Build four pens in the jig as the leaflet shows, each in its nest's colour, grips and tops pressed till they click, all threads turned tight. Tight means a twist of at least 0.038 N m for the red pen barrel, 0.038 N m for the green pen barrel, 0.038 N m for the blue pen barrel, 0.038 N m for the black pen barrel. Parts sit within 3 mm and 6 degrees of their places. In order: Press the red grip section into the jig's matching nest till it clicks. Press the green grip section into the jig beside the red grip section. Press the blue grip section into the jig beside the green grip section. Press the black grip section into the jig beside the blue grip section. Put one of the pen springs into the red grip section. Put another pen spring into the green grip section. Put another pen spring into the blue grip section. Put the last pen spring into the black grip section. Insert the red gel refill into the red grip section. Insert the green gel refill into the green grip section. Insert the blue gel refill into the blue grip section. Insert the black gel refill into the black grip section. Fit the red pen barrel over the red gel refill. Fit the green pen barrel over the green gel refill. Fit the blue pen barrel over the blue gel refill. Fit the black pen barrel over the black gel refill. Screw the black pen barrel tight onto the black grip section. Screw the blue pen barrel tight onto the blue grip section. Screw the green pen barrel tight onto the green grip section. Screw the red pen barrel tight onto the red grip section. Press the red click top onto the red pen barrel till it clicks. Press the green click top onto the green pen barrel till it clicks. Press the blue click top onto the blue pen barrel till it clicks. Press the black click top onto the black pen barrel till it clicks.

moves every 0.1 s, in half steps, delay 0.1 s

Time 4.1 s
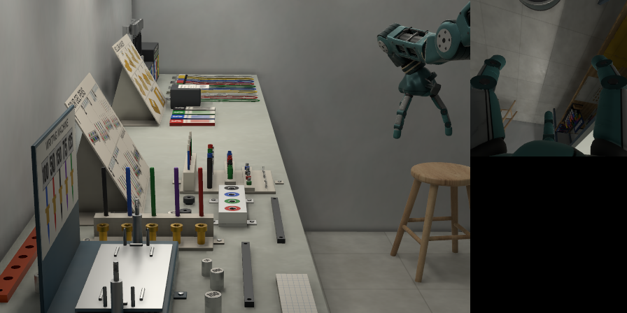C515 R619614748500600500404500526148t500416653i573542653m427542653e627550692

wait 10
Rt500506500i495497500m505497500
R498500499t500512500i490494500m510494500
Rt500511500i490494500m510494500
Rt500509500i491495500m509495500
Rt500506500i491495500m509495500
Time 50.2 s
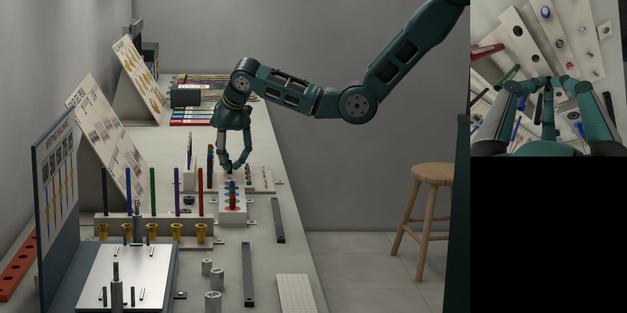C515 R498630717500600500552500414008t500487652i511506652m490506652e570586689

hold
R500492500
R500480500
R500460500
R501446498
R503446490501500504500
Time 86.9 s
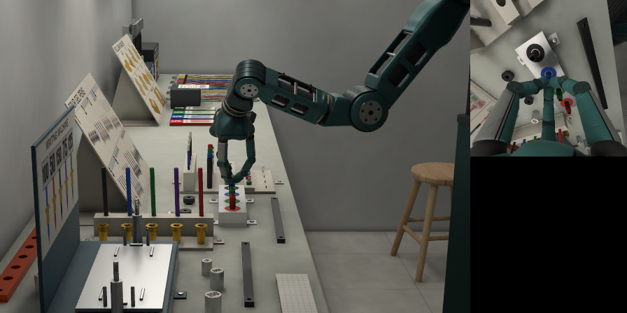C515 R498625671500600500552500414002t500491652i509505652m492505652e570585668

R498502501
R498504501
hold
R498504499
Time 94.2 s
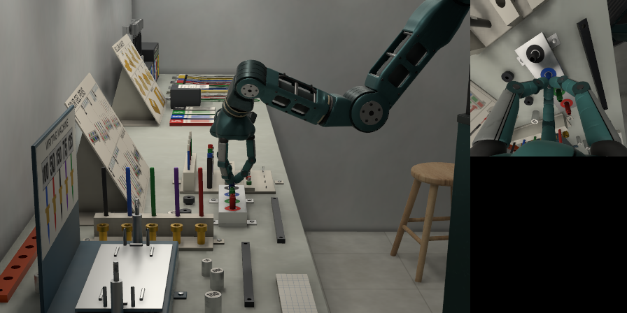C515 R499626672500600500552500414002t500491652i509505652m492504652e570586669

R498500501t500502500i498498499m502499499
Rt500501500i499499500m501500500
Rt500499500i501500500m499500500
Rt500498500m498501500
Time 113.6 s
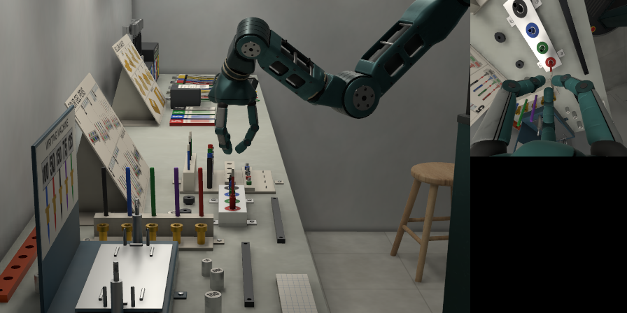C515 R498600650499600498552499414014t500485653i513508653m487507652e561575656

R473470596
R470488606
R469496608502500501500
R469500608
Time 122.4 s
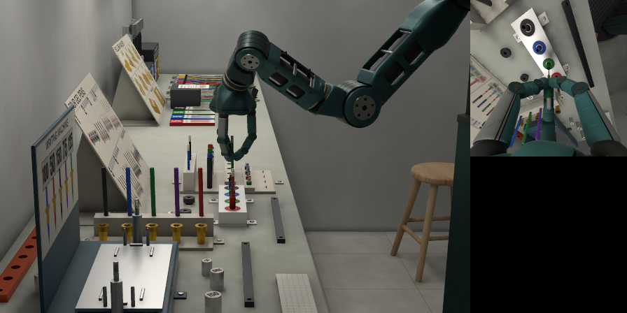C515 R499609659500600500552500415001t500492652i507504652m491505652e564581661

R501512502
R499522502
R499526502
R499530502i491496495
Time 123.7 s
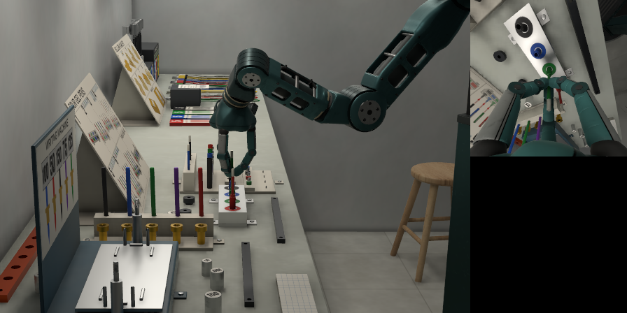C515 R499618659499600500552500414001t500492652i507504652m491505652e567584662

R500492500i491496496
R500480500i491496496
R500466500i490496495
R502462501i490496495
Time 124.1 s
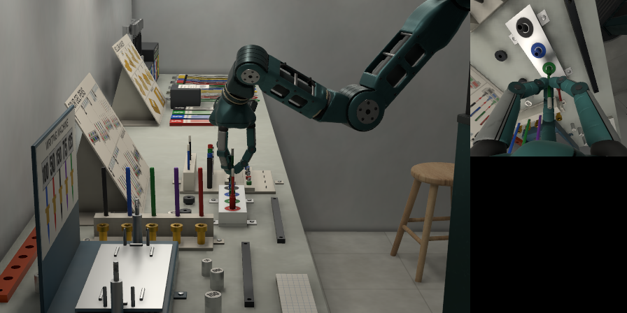C515 R499614659500600500552500414001t500492652i508504652m491505652e566583662

R502466501i490496495
R500478500i490496495
R498488499i490496495
R500496500i490496495
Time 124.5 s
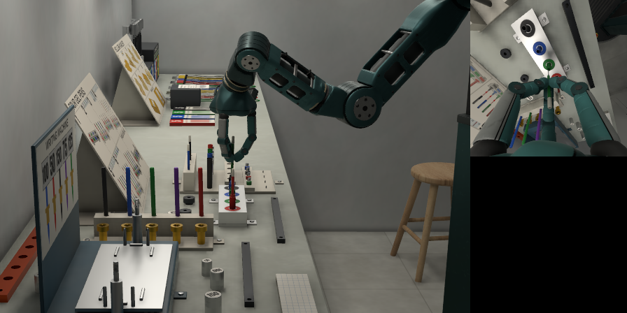C515 R499609659500600500552500415001t500492652i507504653m491505652e564582661

Ri490496494
Ri490496494
Ri490496494m510495495
Ri490496495m510495495
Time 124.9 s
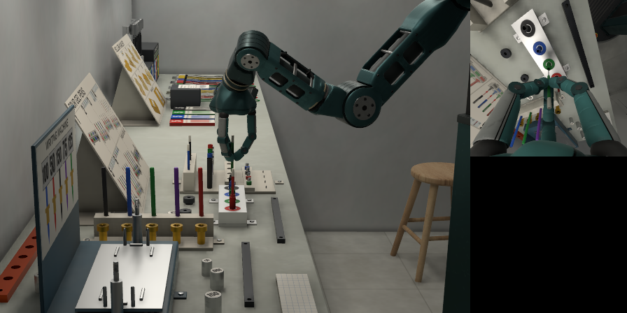C515 R499609659500600500552500415001t500492652i507504652m491505652e564582661

R499506502499500498500i491496495m510495495
R499512502497500497500i491496495
R499520502497500497500i490496494
R502528501i490496494
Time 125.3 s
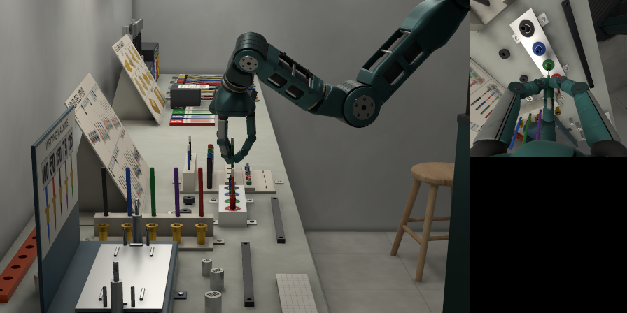C515 R499612660502600498552498415001t500492652i507504652m491505652e564582662

R502530501i490496495
R500528500i491497495
R500524500i491497495
R500518500i490496495
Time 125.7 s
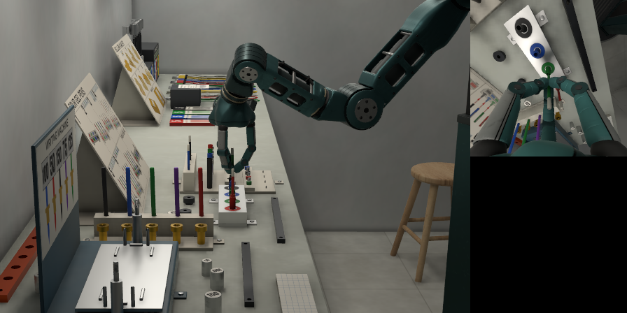C515 R499617660502600498552498415001t500492652i507504652m491505652e565583663

R500512500i490496495
Ri490497495
R502510501i490497495
Ri490497495
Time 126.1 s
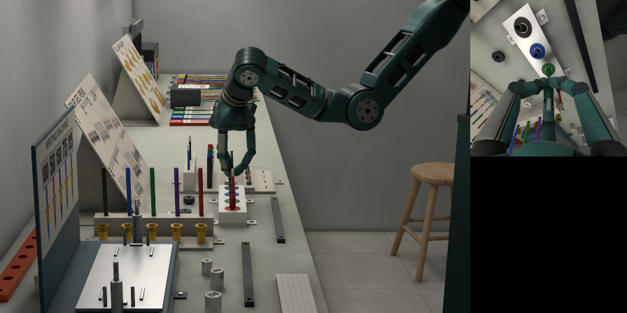C515 R499618660501600498552498415001t500492652i507504652m491505652e566584663

Ri490497495
Ri490497495
R500508500i491497495
R500500500i491497495
R500492500i491497495
R500480500i490497495
R500466500i490497495m510495494
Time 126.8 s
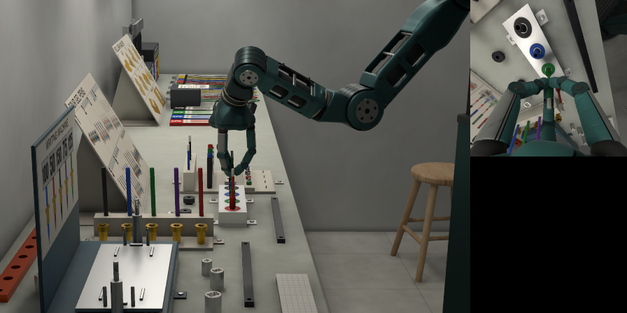C515 R499617660502600498552498415001t500492652i507504652m491505652e566584663

R502462501i490497495m510495494
R502466501i490497495m510495494
R500478500i490497495
R500488500i490497495
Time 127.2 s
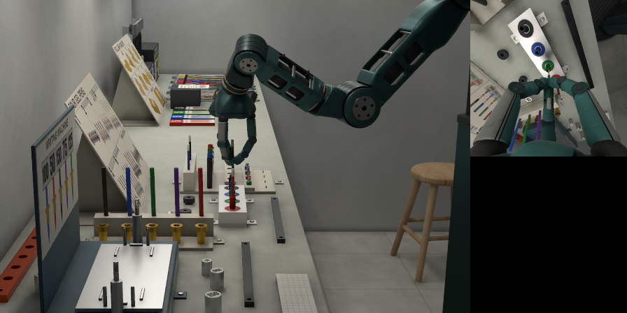C515 R499610660502600498552498415001t500492652i508504652m491505652e564581662

R500496500i490497495
R500498500i490497495
Ri490497495m510495494
Ri490497495m510495494
Ri490497495m510495494
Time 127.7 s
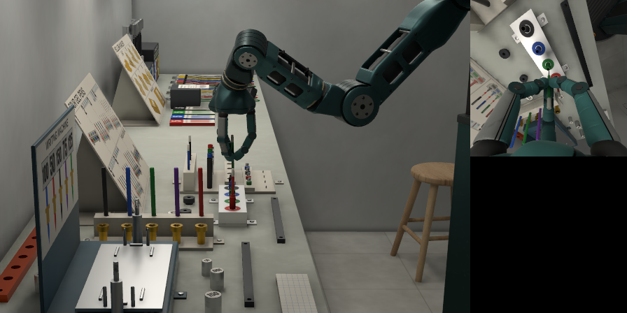C515 R499609660502600498552498415001t500492652i508504652m491505652e563581662

R500506500499500504500i490497495m510495494
R500512500498500506500i490497495m510495494
R502522501i490497495m510495494
R500526500499500502500i490497495m510495494
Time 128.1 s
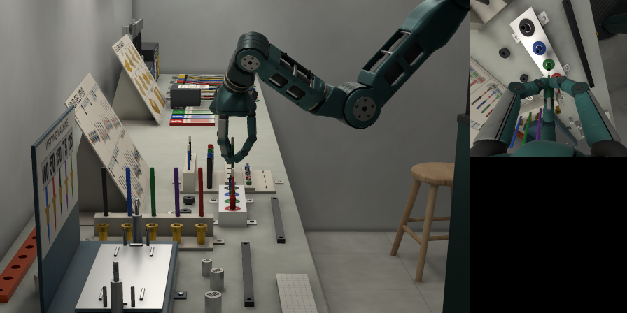C515 R499611660499600498552498415001t500492652i508504652m491505652e565583662

R500532500i490497495m510495494
R500530500i490497495m510495494
R500524500i490497495m510495494
R500516500i490497495m510495494
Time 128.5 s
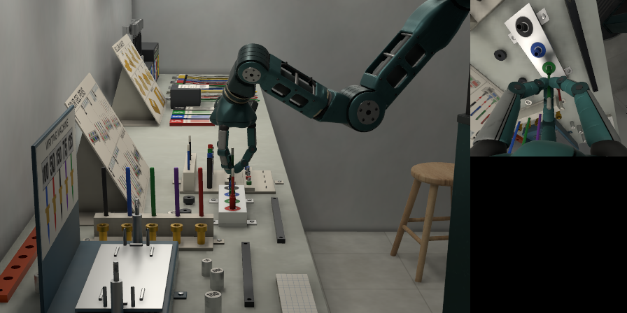C515 R499617660499600498552498415001t500492652i508504652m491505652e567585663

R502512501i490497495m510495494
R502508501i490497495m510495495
Ri490497495m510495495
Ri490497495m510495494
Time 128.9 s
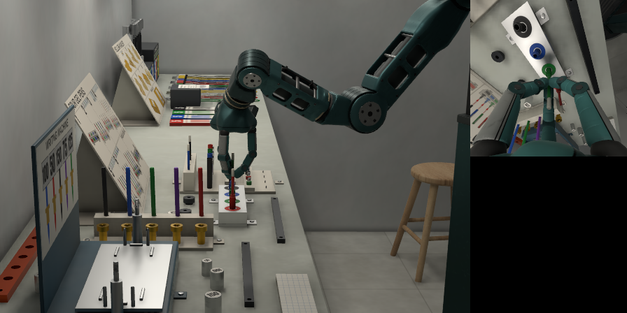C515 R499619660499600498552499415001t500492652i508504652m491505652e568585663

Ri490497495m511495494
Ri490497495m511495494
R500500500i490497495m510495494
R500506500i490497495m510495494
R500514500i490497495m510495494
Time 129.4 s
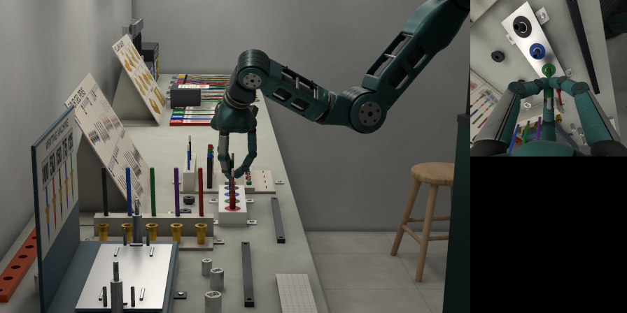C515 R499619660499600498552499415001t500492652i508504652m491505652e568585663

R500518500i490497495m510496494
R500518500i490497495m510496494
R500516500i490497495m510495494
R500512500i490497495m511495494
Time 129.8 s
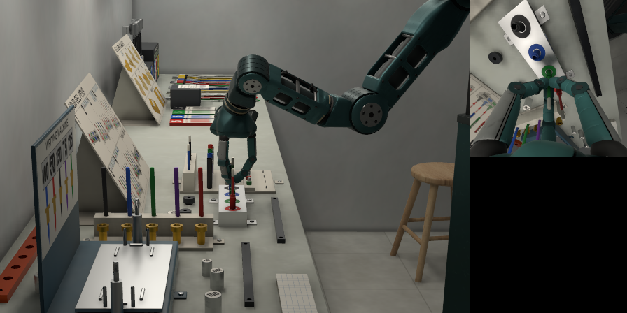C515 R499623660499600498552499415001t500492652i508504652m491505652e569586663

Ri490497495m511495494
Ri490497495m510496495
Ri490497495m510496495
Ri490497495m511495494
Rt500505497i492498496m508496496
Rt500502499i497499499m503499499
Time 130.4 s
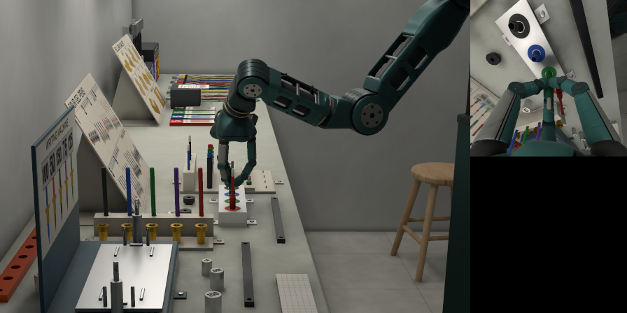C515 R499624660499600498552499415001t500492652i508504652m491505652e569586664

Rt500499500i501500500m499500500
Rt500499500i501501500m499501500
Rt500498500i502501500m498501500
Rt500498500i502501500
Rt500496500i503502500m497502500
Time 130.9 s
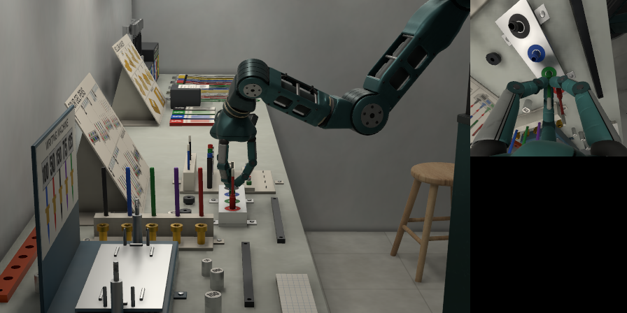C515 R499624660499600498552499415005t500490652i509505652m489506652e569586664

Rt500496500i503502500m498501500
Rt500496500
Rt500498500
hold
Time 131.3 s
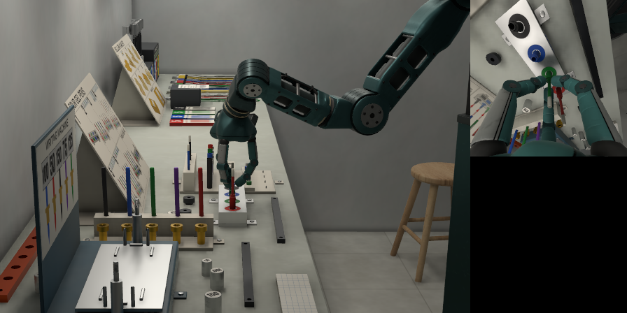C515 R499624660499600498552499415013t500485652i512507652m487507652e569586664

R500490500
R500476500
R500452500
R500436500
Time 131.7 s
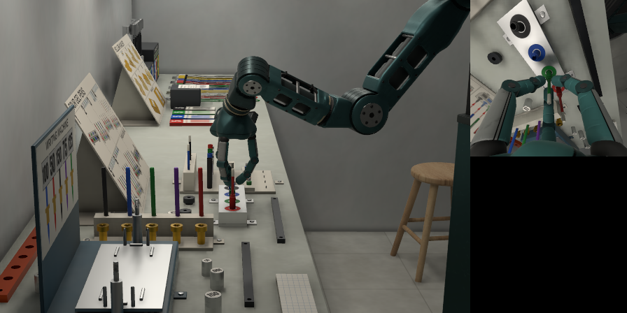C515 R499621660499600498552499415013t500485652i513507652m487507652e568585663

R499434502
R498448506
R489470520
R478486538
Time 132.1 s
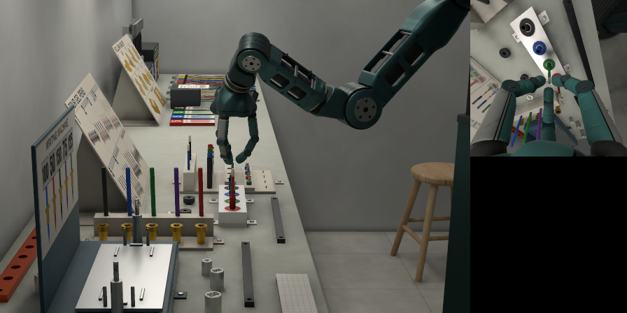C515 R499610660499600498552499415013t500485652i513507652m487507652e565582663

R465496563
R453500585502500499500
R445500597
R442500601
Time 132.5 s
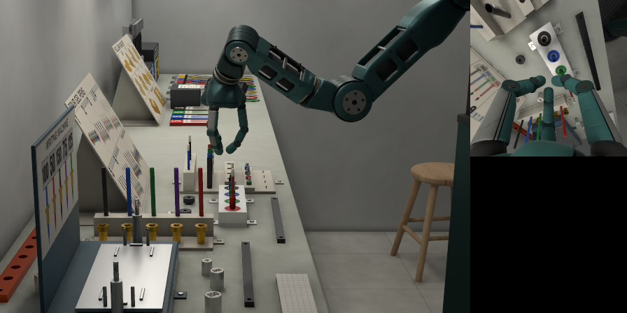C515 R490608674500600498552499415013t500485652i513507652m487507652e558577671

R442500601
R443500599502500501500
R449500592
R456502579
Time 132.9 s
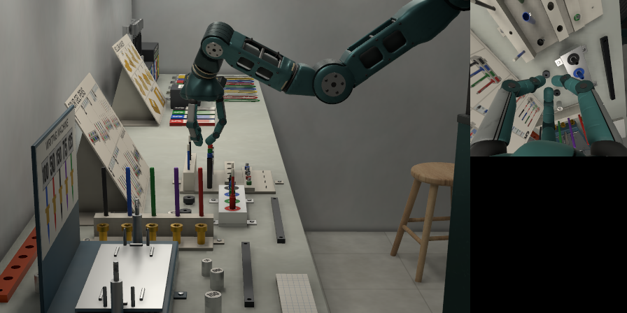C515 R479608695501600499552499415013t500485652i513507652m487507652e550568681

R469508554501500502500
R482512530
R493512511
R497506503
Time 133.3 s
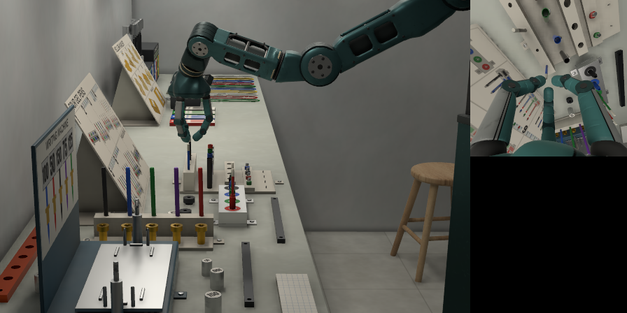C515 R473610705500600499552499415013t500485652i513507652m487507652e547563685

hold
hold
hold
R500512500
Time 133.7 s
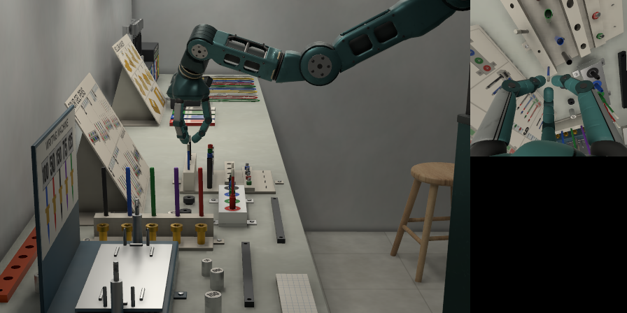C515 R473610706500600500552500415013t500485652i513507652m487507652e547563685

R501528498
R501552498
R500564500
R502558501
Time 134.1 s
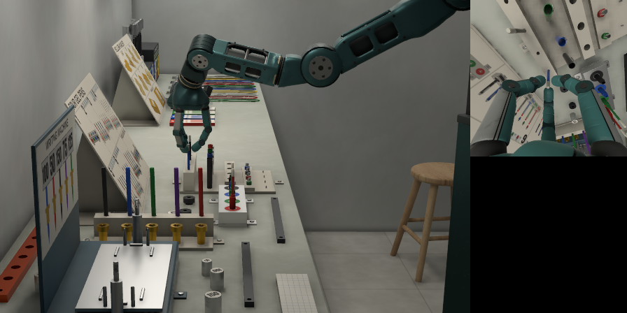C515 R473618705500600500552500415013t500485652i513507652m487507652e548564685

R500540500t500503500i498499500m502499500
R500522500t500505500i496497500m504498500
Rt500505500m504498500
R500502500t500505500i495497500m504497500
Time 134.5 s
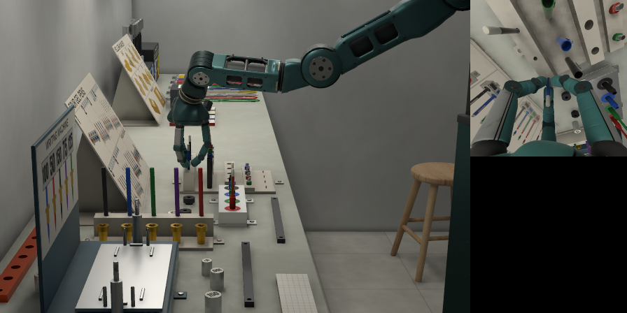C515 R473625705500600500552500415006t500489652i510506653m490506653e548564685

Rt500505500i495497500m505497500
R500502500t500501500i499499500m501499500
Rt500503498i495497497m505497497
R502504501t500506496i491495494m509495494
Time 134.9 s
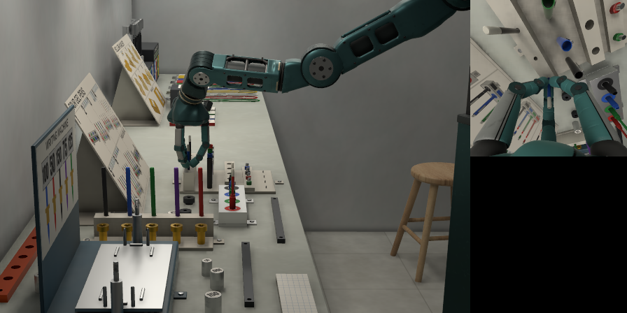C515 R473625705500600500552500415003t500491653i509505654m491505653e548564685

Rt500508495i490494493m510494493
Rt500507496
R500502500
Rm509495495
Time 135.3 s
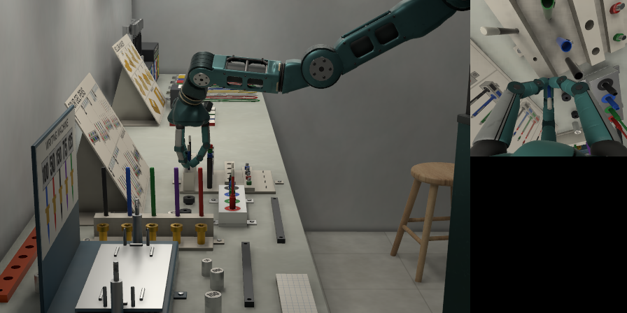C515 R473626705500600500552500415001t500492652i508504652m492505652e548565685

hold
R500500500
R500492500
R500478500
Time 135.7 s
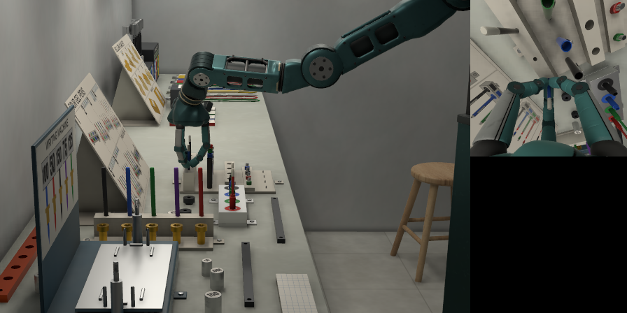C515 R473625705500600500552500415001t500492652i508504652m492505652e548565685

R500452500
R500432500
R502428499
R506434491
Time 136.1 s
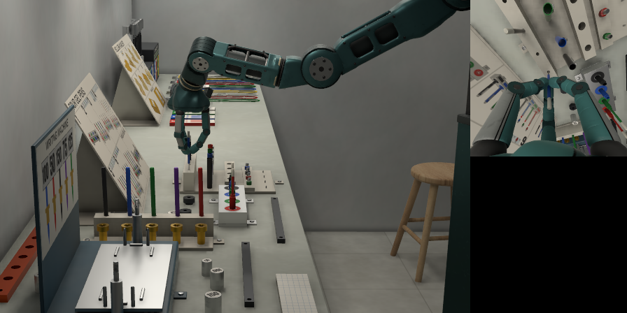C515 R473615705500600500552500415001t500492652i508504652m492505652e548565685

R519454474
R535474455
R553490433
R563496419
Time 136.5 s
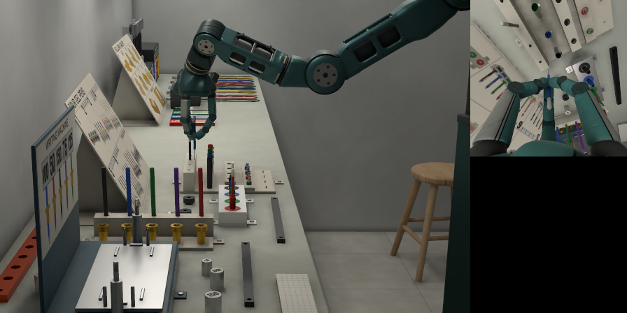C515 R479607697499600500552500415001t500492652i508504652m492505652e552570680

R569500411
R569502411
R563502417
R554504429
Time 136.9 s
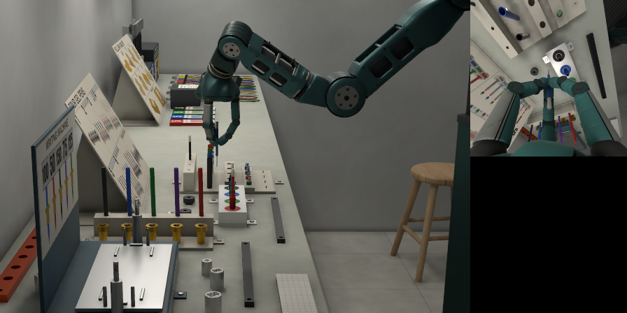C515 R493607679499600500552500415001t500492652i508504652m492505652e561580671

R536508451
R520514472
R509512490
R503508497
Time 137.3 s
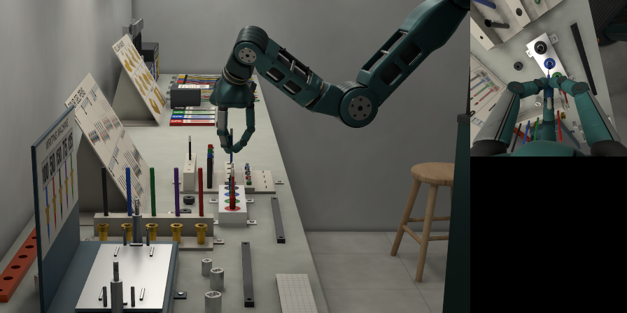C515 R499609672500600500552500415001t500492652i508504652m492505652e565583668

hold
hold
hold
R501506502496500501500
R501512504491500502500
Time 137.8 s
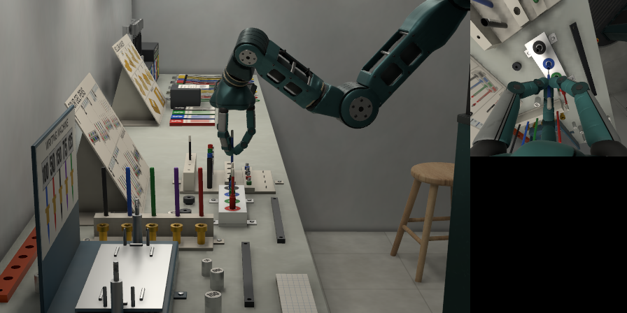C515 R499609672500600499552499415001t500492652i508504652m492505652e565584668

R501522504
R499528502
R500532500
R500530500
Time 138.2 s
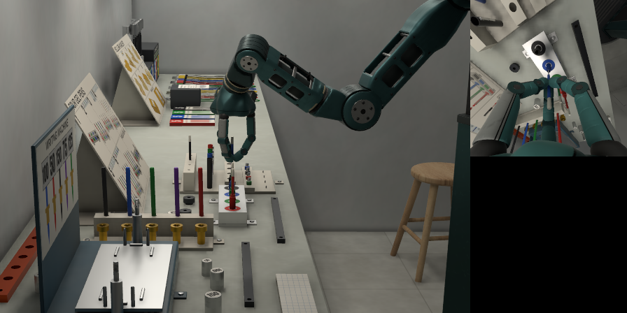C515 R499614672499600496552497415001t500492652i508504652m492505652e566585669

R500522500
R502516501
R502512501
R500508500
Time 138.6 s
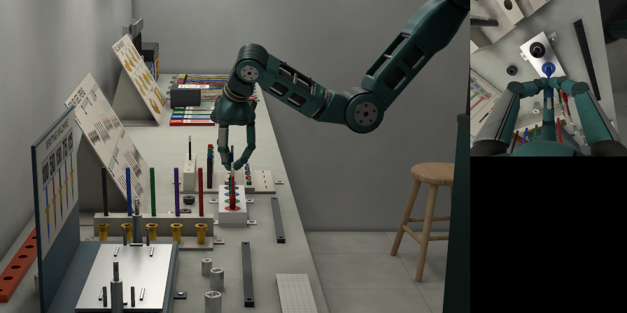C515 R499618672499600496552497415001t500492652i508504652m492505652e568586670

hold
hold
hold
R500506500
R500514500
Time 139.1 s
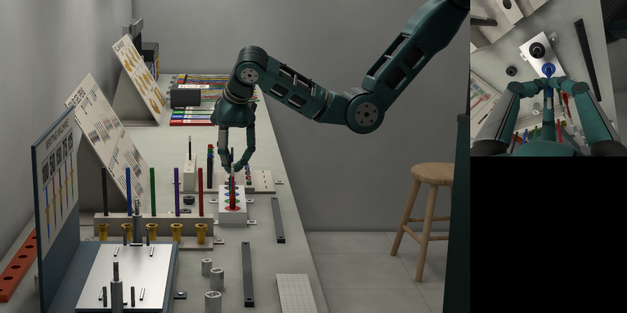C515 R499619672499600496552497415001t500492652i508504652m492505652e568587670

R502518501
R502518501
R500516500
R500512500
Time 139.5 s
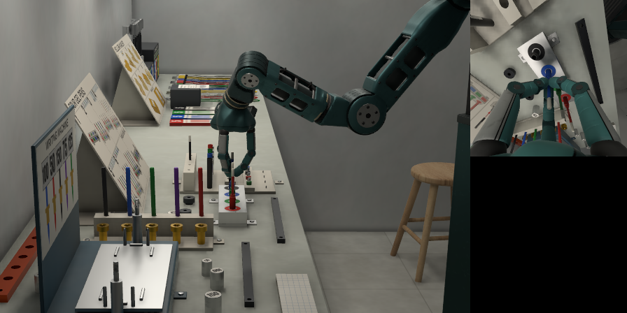C515 R499623672499600496552497415001t500492652i508504652m492505652e570588670

R500506500
hold
hold
Rt500505498i493496497m507496496
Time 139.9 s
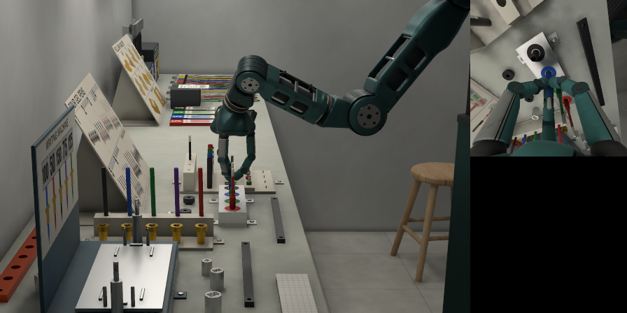C515 R499624672499600496552497415001t500492652i508504652m492505652e570588670

Rt500502499i498499499m502498499
Rt500499500i501500500m499500500
Rt500499500m499501500
Rt500498500i501501500m498501500
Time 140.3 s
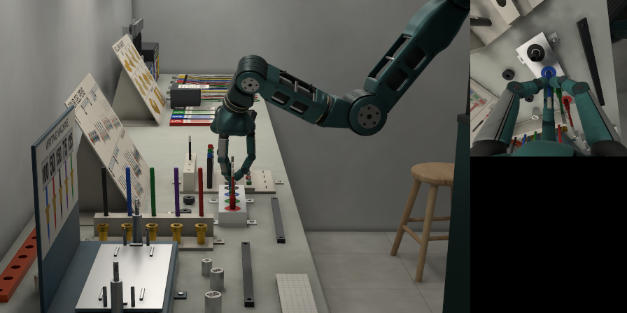C515 R499624672499600496552497415004t500490652i509505653m491505653e570588670

Rt500498500i502501500m498501500
Rt500496500i503502500m497502500
hold
Rt500497500i502501500
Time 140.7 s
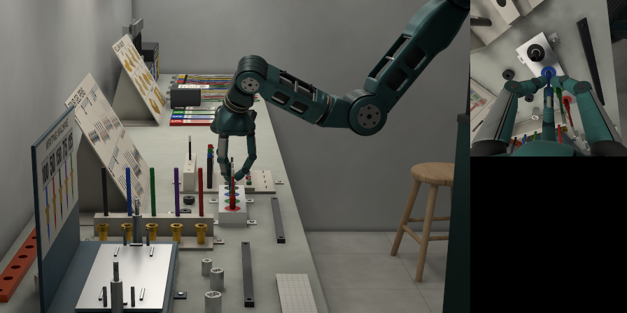C515 R499624672499600496552497415011t500487652i512507653m488507652e570588670

hold
R500498500i501501500
R500490500
R500476500
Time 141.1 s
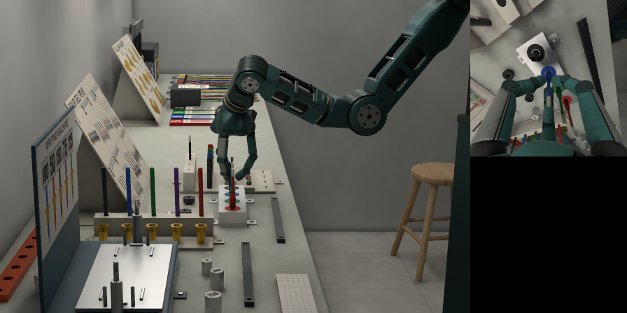C515 R499623672499600496552497415013t500485652i513507653m487507653e570588670

R500454500
R500438500
R499436502
R499448504
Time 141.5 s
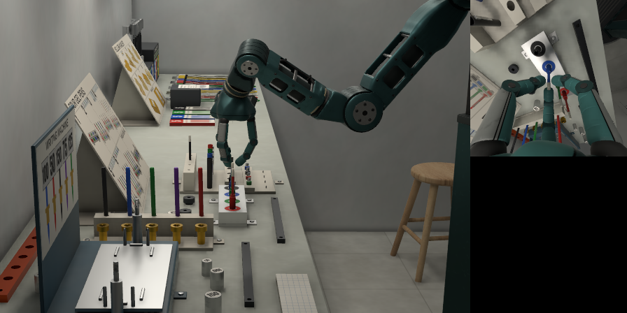C515 R499614672499600496552497415013t500485652i513508653m487507653e567586669

R493468517
R484484535502500499500
R471496563
R462500583
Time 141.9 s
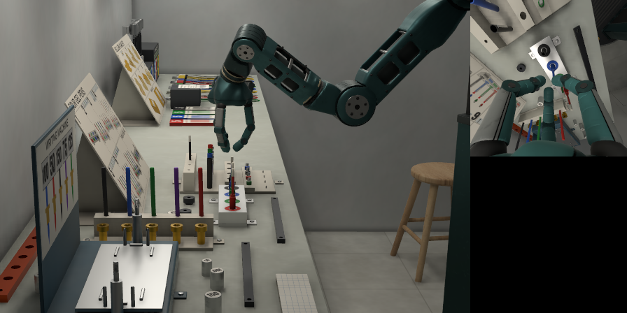C515 R496608679499600497552498415014t500485652i513508653m487507653e562582672

R454500597502500501500
R453500601
R452498603502500501500
R452498603502500501500
